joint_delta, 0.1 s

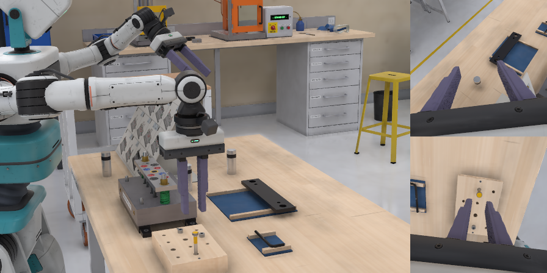R joints 109 55 -110 64 -78 91 -101, 534 -466 148, 0 1 -100, -95 -30 0, 26. L joints 93 61 -65 114 81 -69 -153, 555 192 322, 67 -37 -64, -48 -88 0, 72. Torso joints 377. Base. Camera 557 -1681 636, 0 96 -27, 100 -1 -3

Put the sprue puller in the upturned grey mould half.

R479504498496492476491500 B500500500
